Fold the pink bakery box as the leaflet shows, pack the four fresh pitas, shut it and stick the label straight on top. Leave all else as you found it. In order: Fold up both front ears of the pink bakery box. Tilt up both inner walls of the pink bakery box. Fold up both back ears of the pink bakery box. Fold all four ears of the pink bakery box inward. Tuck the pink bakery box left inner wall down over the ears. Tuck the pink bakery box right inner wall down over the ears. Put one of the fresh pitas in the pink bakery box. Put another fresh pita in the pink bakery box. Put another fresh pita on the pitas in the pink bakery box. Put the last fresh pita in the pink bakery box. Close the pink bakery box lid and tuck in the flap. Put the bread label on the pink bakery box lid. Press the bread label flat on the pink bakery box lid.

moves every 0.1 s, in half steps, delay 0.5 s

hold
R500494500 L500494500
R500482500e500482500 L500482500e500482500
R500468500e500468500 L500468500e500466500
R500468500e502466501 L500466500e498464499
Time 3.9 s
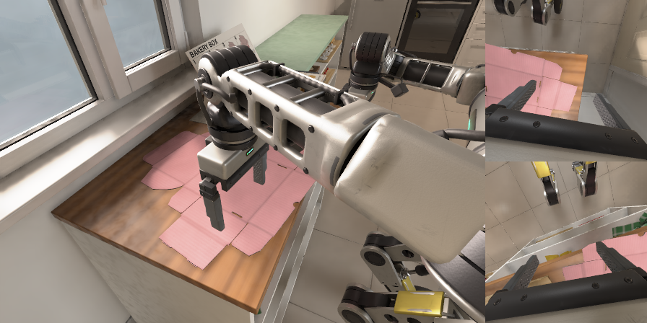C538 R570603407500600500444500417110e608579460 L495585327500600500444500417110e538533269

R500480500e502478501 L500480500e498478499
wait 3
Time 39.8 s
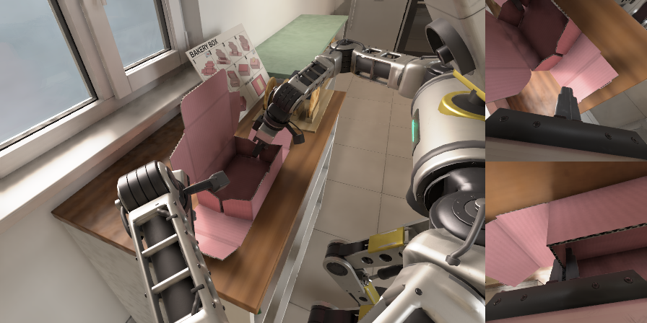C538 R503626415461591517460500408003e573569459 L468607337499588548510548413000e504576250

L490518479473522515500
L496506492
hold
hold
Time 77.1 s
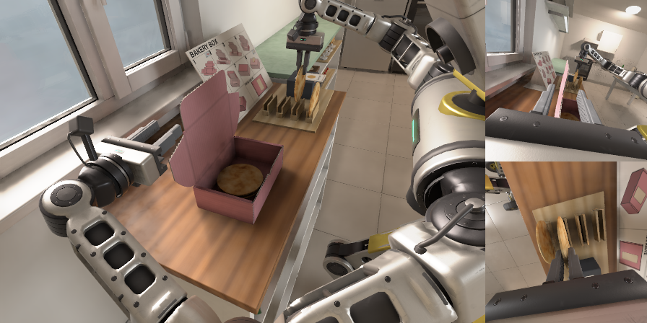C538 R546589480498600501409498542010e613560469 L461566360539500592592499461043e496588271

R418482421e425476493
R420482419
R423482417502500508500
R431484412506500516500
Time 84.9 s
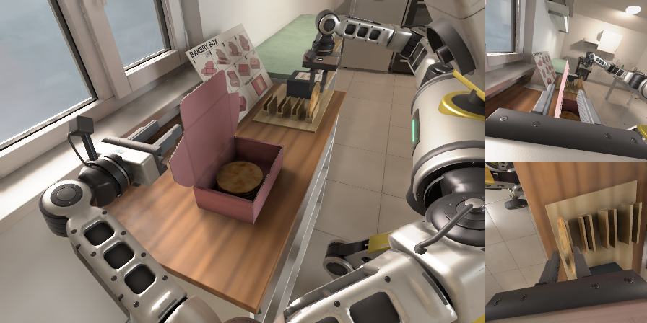C538 R559603474497600501409497542026e630566467 L461566360539500592592499461043e496588271

R502496501
R502478501500500500504
R503454499
R501432498
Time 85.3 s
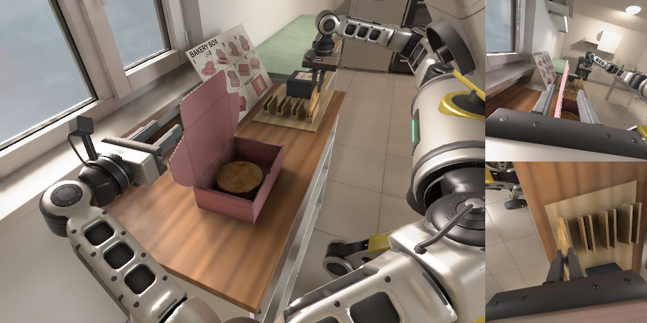C538 R559603474497600501409497542010e630566467 L461566360539500592592499461043e496588271

R501426498e482482502
R501452498
R500482500
hold
hold
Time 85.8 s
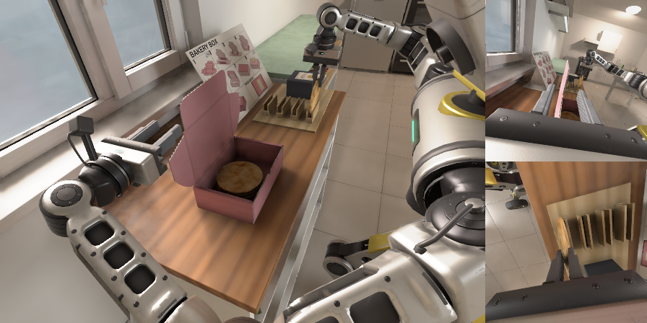C538 R559597474497600501409497542010e629565467 L461566360539500592592499461043e496588271

hold
hold
R462494477
R424488451
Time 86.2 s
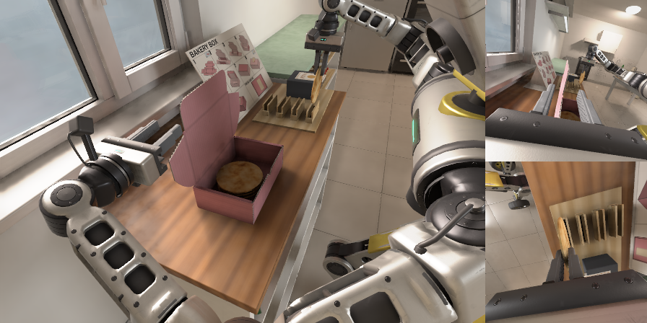C538 R559588474497600501409497542010e627563468 L461566360539500592592499461043e496588271

R407486442
R408484443
R411484442501500503500
R416486438503500507500e429470491
R427488434508500517500e456466490
R438488427511498527500e474476492
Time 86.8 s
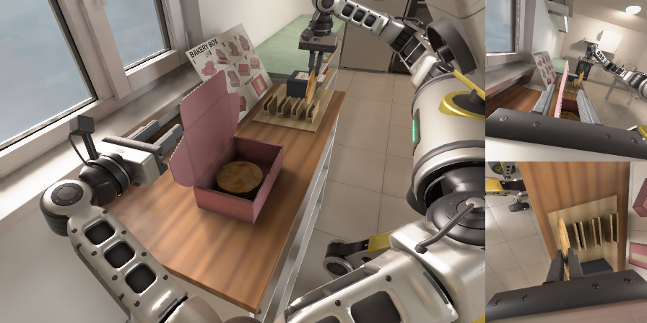C538 R552587469497600501409497542010e619561469 L461566360539500592592499461043e496588271

R447494418512498532500
R451500411512498532500
R457504406513498531500
R460506403513498531500
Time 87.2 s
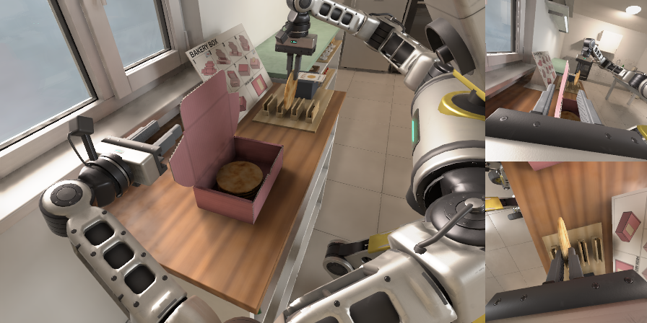C538 R532584456496600502409495542010e600557468 L461566360539500592592498461043e496588271

R460508403513498531500
R462508407513498531500e440484474
R470508427510498524500
R476506445508498517500e451508479
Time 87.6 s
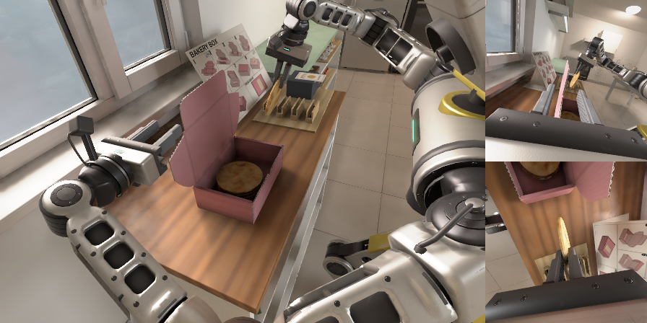C538 R520583438475596511413472540010e594553466 L461566360539500592592499461043e496588271

R480508455505498513500e435564478
R480508458505500513500e425600471
R475516444509500518500e415616450 Le500500500
R468526423512500525500e410618422
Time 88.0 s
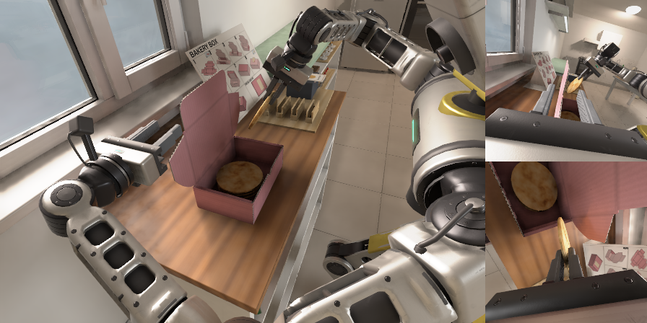C538 R512585418454586520421449535010e582551462 L461566360539500592592498461043e496588271

R461536408511500527500e419604409
R458542409509500523500e438578410
R468534433505500513500e461548433
R487516469e484518470
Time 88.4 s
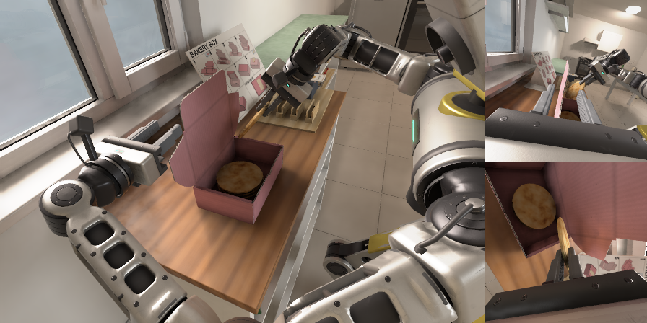C538 R507586407444579523427439531010e569562456 L461566360539500592592499461043e496588271

Re498502496
hold
R499498502
R499498502502500501500
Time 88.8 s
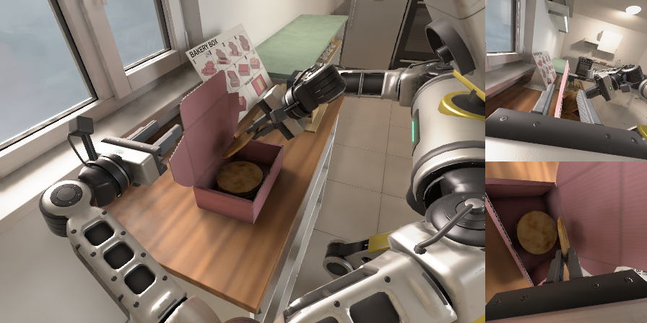C538 R499593389431567529439425526010e552583438 L461566360539500592592499461043e496588271

R499506502 L503500507
R493528503 L515500532e498516521
R487548505 L525500556500500500493e498522532
R486548507e515532506 L528502562
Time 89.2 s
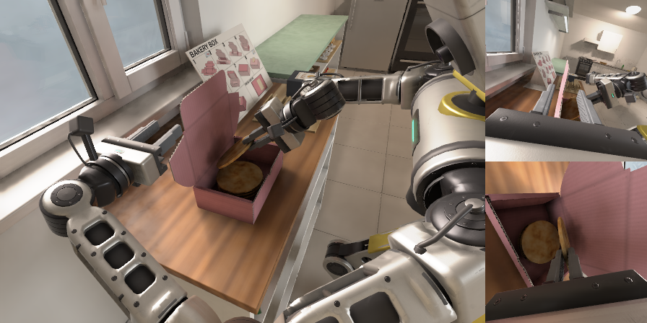C538 R498595385430565529440424525010e550586435 L461566360539500592592499461043e496588271

R491536503500500500515 L523500552502500501475
R496520502499500497514 L513500531
R500510500496500492521 L505500511500500500460
R508516496490500476500 L502500501500500500460
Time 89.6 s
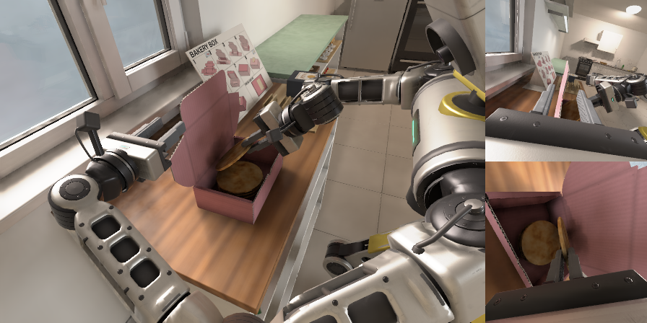C538 R497599385429564530441423525010e551587435 L463566365539500592592499461043e496590272

R514528493484500460519 L502500501499500502474
R513528495479500452500e493506486 L502502501501500506500
R509524497478500451504e492502487 L504504498505500513500
R508522496477500448500e490500483 L509506497513500528500
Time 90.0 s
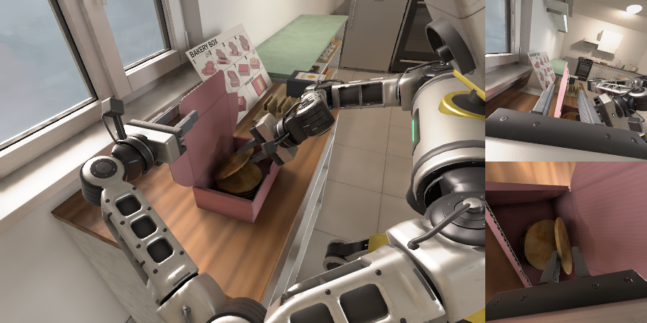C538 R495606386431566530440425525024e553592436 L467566374539500592592499461041e495592278

R511524495477500448500e489492488 L513506495517500543500
R511524495479500452500e489478498 L516510494522500553500
R509514497482500466482e495470511 L516512494526500558500
R514482500483500500500e515466542 L516516494528500562500
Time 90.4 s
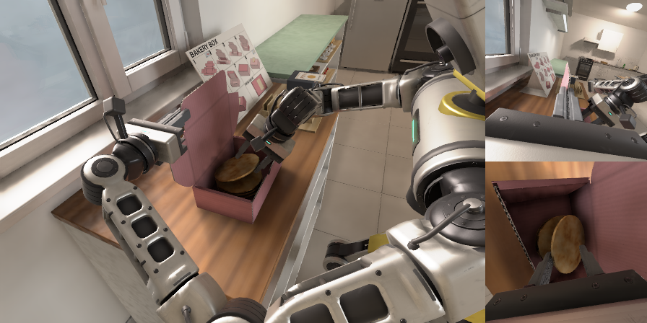C538 R497611385453586520421449534054e552593433 L467566374539500592592502461002e495592278

R520458509483502529500e537478563 L516518494528500565500
R524460521475504529500 L514520493528500565500
R525474531469504518500 L512522496528500562500
R522482539465504513500 L509524497528500562500
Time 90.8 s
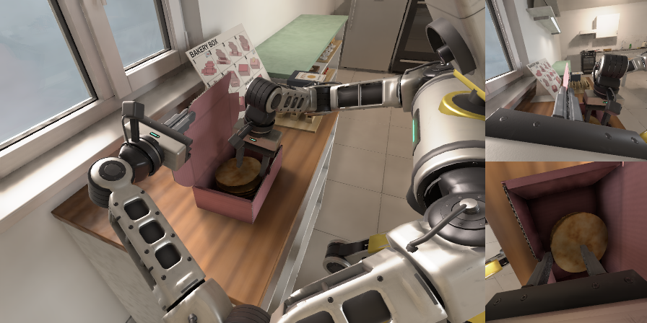C538 R500616384487599505409486539054e550591431 L471566373539500592586536463002e496595277

R522484539464504510500 L507526497527500564500
R520486542464504510500 L506526499527500564500
R514488543464504510504 L503528499527500564500
R510490546463504509500e576538523 L500528500527500564500
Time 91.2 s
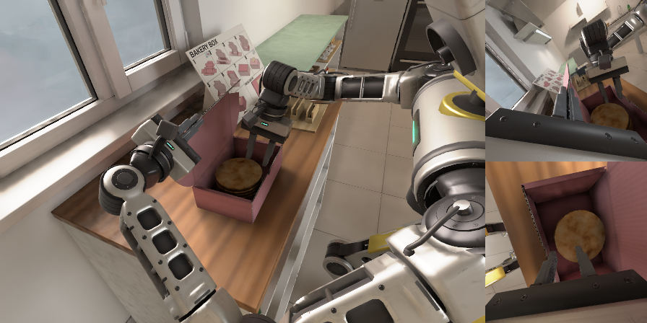C538 R504609387473596490412480543036e556588442 L474569371539500592559577475002e499600276

R509490547464504507509 L499528502527500564500
R509490547464502507500 L496526502526500561500
R507490546464502507505 L493526503526500561500e507514514
R505490547462502506500 L489526505527500564500e504512515
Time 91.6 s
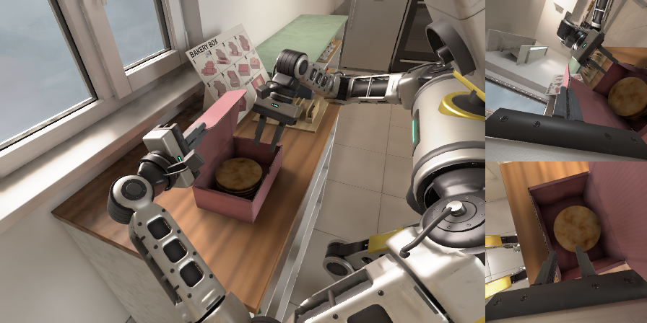C538 R509605396465587466415486550036e572594453 L476573370539500592517598493002e502606277

R505490547463500504506 L488524507526500561500
R503490546463500504500 L487520505524500557500
R500486543463500504506 L488518507521500548500
R495482543463500504500 L492512504513500528500
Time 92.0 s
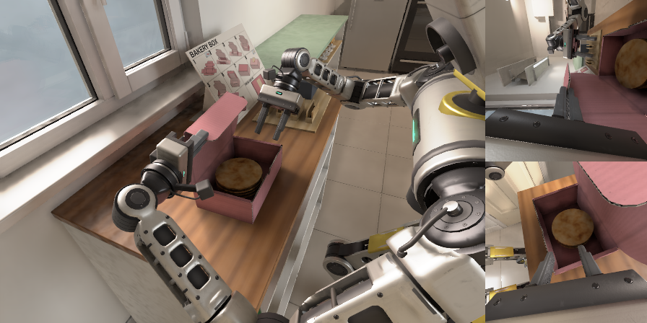C538 R511603406460573445416495555051e588601458 L476578370539500592471595513002e505611280

R491480542463498504505 L499506502501498503500
R485478540463498504500 L506498499487498472500
R481476535463496501506 L509490497479500449500
R479474534463496501500 L511486495474500439500
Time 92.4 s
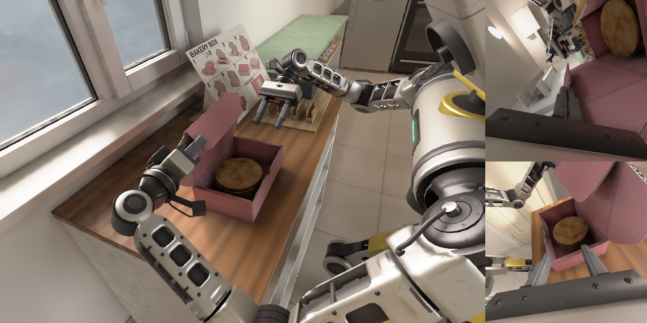C538 R512600416457553427417508555063e598605458 L473582371540500592434570528002e505613283

R479474534464496503506 L509484497473500436500
R478474533464494503500 L507484497473500436500
R476474532465494498511 L504482498473500436518e490480479
R469474525473498487500 L503480499472500435500
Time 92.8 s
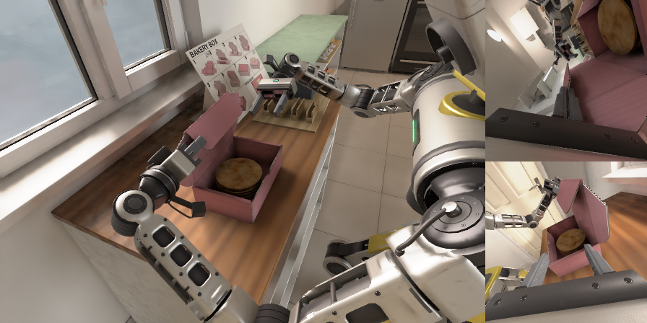C538 R509596425457530415416520550074e598608456 L474582371539500592438574526002e505613284

R463474519482500476510 L500478500472502435540
R461474515487500469500 L497476501475500440524
R459476514488500468509 L493480496476500445516
R458476515488502468500 L483484472480500455500
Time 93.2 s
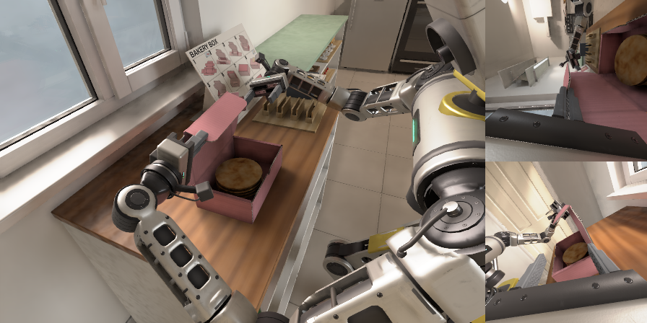C538 R505590432461505408414532539091e590609453 L476577370539500592478597509002e505611280

R459474511488502468500 L473488455482500459509
R460478499485500468500 L475496469481500453500
R461482486486500471500 L480502494476500445509
R469490472492502480500 L483506508474500442500
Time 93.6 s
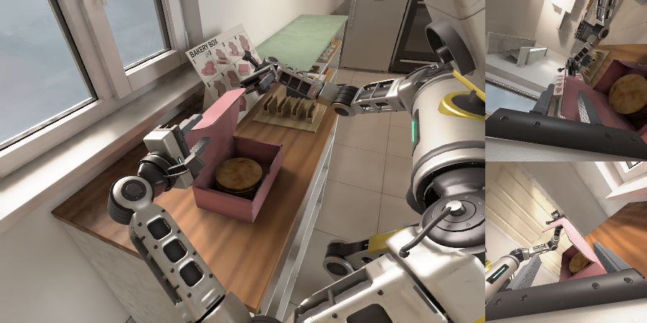C538 R497584436462500408421552532110e580604453 L475573371539500592524597490057e502606277

R476496460497502491500 L483506508474500442509
R483500454 L483506508474500442500e490480500
R484500453 L483506508474500439509
R484500453500500500500 L481506507474500439500
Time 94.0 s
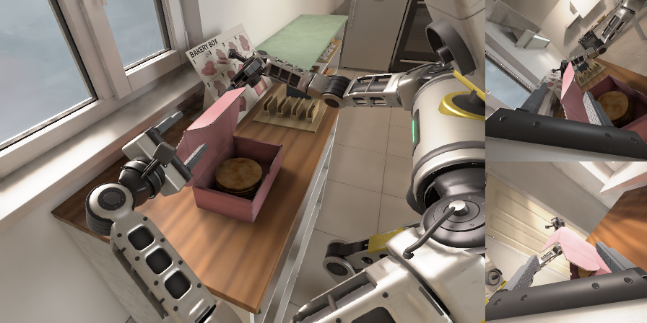C538 R488579437462499408436572526110e571595452 L471571364539500592556580477078e501602273

R483500457 L481508507474500442509
R490500476 L484508509474500442500
R497500493 L484508509474500442505
L486508510473500440500
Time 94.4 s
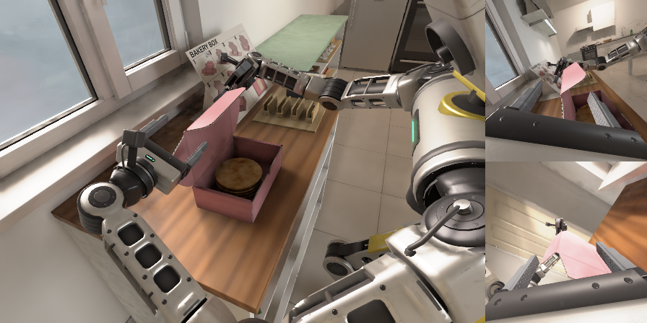C538 R483578428461500408441577525110e568596449 L467572366539500592583542464096e499598274

L488510511473500440500
L489512512474498442500
L492512512475498440500e496490502
L494514513475500440500e496488502
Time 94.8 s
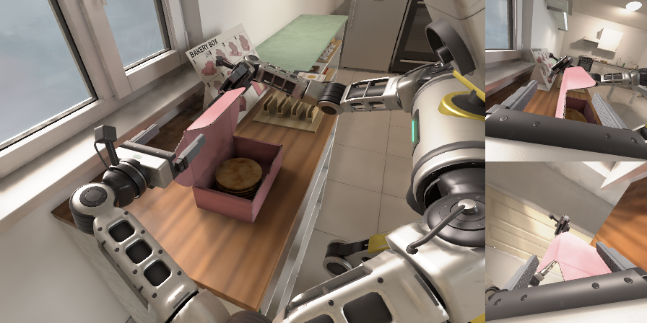C538 R480578421461500408441577525110e567598447 L463574367539500592592495461110e497595275

L495512511476500445500
L497506508485500468500
hold
hold
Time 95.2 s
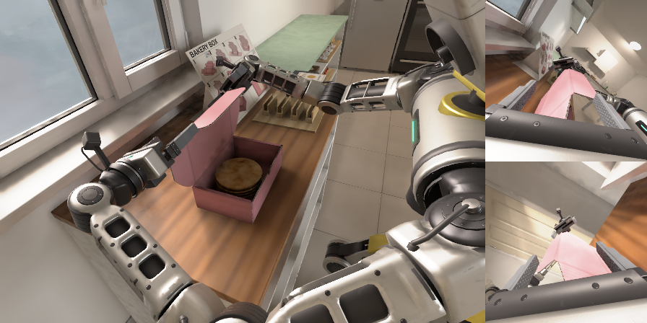C538 R480578421461500408441577525110e567598447 L461576370539500592579449466110e496593277

R499502497 L503502502
R497508483502500501500 L512508515501500503500
R496512471502500504500 L520514528502500504500
R500512471 L525514524
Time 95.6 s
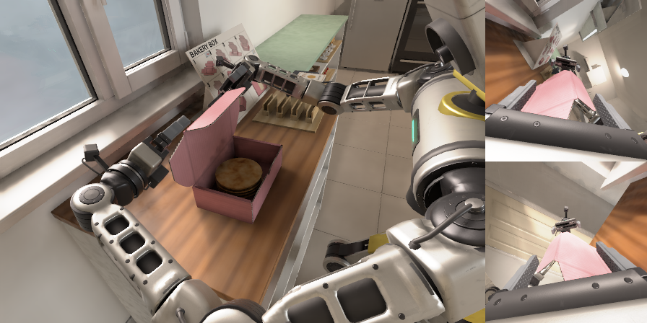C538 R481578421461500408441577525110e567598447 L460578372539500592558423475110e495591278

R510510478 L525510510
R516508484 L523508501
R517506485500500500492 L523508498499500502492
R516506480 L527506503
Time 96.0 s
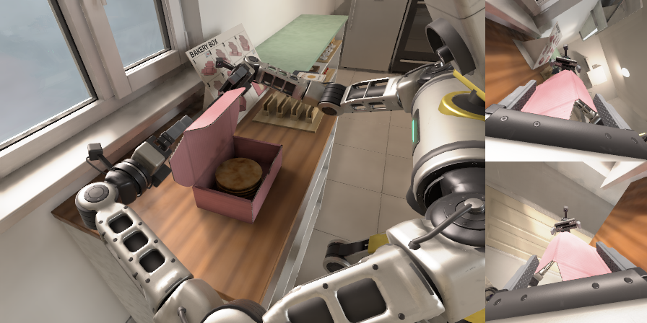C538 R480579419461500408441577525110e567599447 L461579374539500592559424475110e495592278

R515504474500498500488 L529504507500500500497
R514502466 L534502514
R509500458497500501484 L538500523501500498484
R488500451494500494500 L530500542498502492500
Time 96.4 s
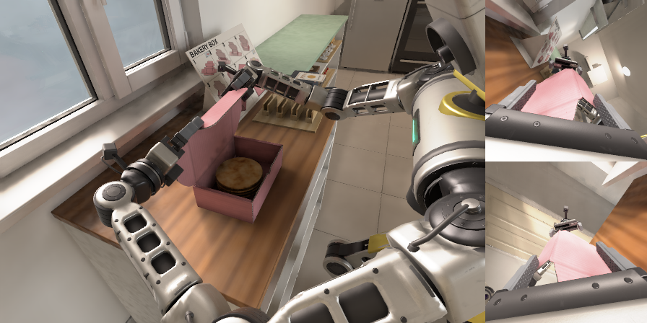C538 R483581415461500408440576526110e569603446 L466581375539500592560424475108e496594277

R471504447493498488490 L521502558496502485474
R458506433490494486474 L523506576497506483500
R458504445491496489474 L513504569497502486490
R477504470497500498500 L508504539499500497489
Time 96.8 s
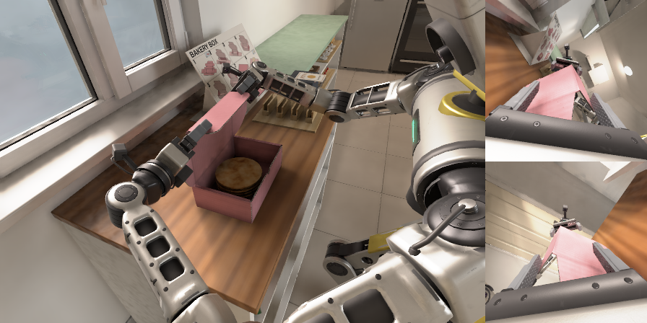C538 R486581411461501408440576526085e573606447 L471581375539501592561424475086e498595273

R497504476503500509494 L514502515506500509493
R525508474513500531500 L534508496515500532500
R547512469521500551497e543536505 L554514484522500549500
R557522469526502558500 L562524479526500558497
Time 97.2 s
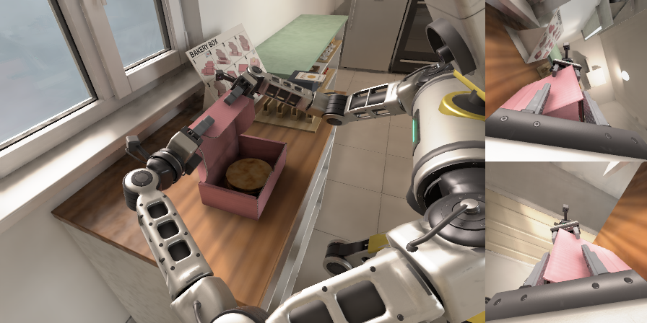C538 R481582402461500408447581523049e570607444 L474582386539501592554419478050e496596278

R555532469527500560500 L561534478526500561500e530534460
R552544470527500560500 L555544479526502561500e534536465
R544548474525500556500 L548548482525502556500e535538473
R524536482515500534500 L528538490516502533500
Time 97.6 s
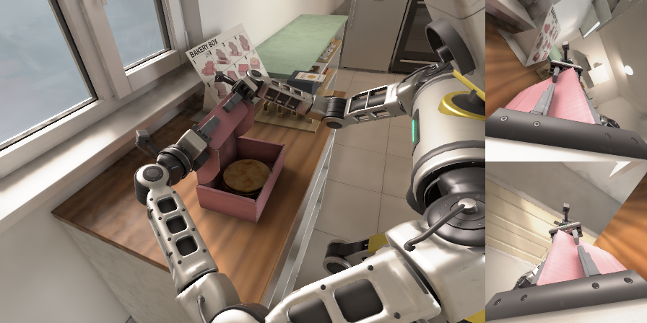C538 R483582398461500408435571527042e570609442 L479582387539500592565429473043e497597280

L510520500505502511500
L501512503
hold
R496510495500500500500 L503512502500502500500
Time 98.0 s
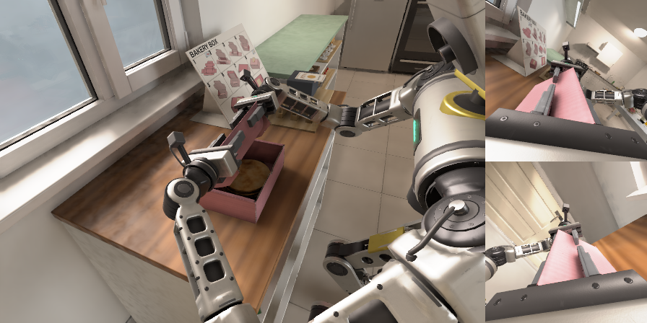C538 R496588393461500408412530537042e581617442 L491588382538500592588471463041e503604271

R509522490506500516500 L515524496506502516500
R523534484514500533500 L528536490514502533500
R526540484516500537500 L529542489518502538500
R521538490515500534500 L522540488515502534500
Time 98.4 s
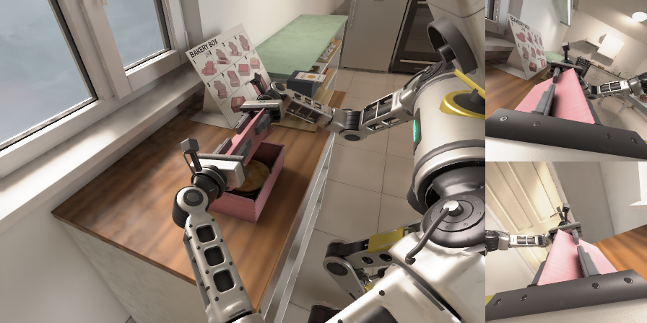C538 R498590392461500408409518538042e585620441 L494590381538500592591482462041e506607268

R517534500513500528500 L513536485513502528500
R517530511509500523500 L504530476510500521500
R516526523508500520500 L496528471507500519500
R516524526507502512516 L493526471505500513517
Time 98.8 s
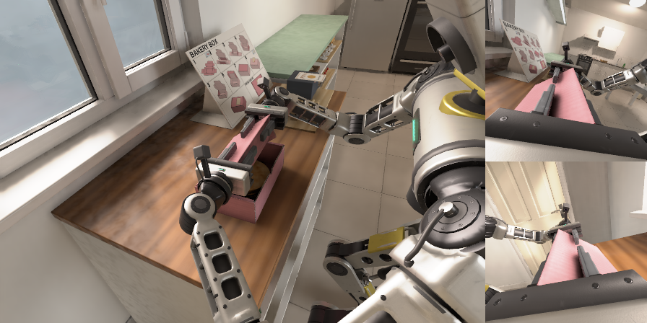C538 R502595390461500408408499539042e588623439 L498594379539500592592501462042e508609267

R520522521495502482500 L500522471491500484500
R525516520485500454520 L504518466475500459521
R525518517491500456500 L506520470474500463500
R516530501500500471509 L511530488479500481509
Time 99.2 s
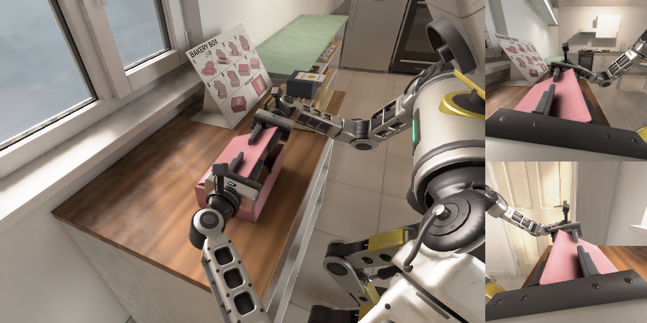C538 R506600390462499408410476537041e594627436 L500600376539499592590524463041e514614264

R508536498507500486500 L508536496485500494500
R506534499507500493500 L504536498487500501500
R503522499505500496500 L504524498
hold
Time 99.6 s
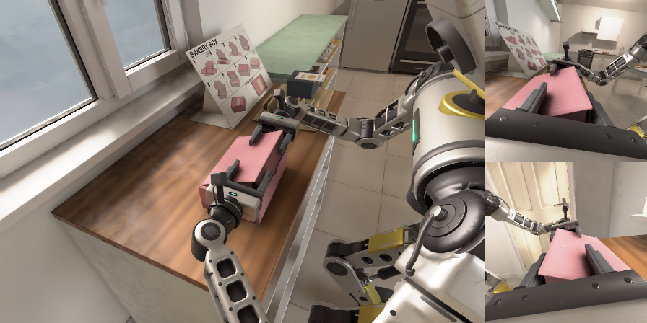C538 R510604392461502408408493539071e599627438 L502604371539502592592508461070e516613260

hold
R500504500
R499498502503504499500 L500502500498500499495
R493468517514522500500 L498492499496500499500
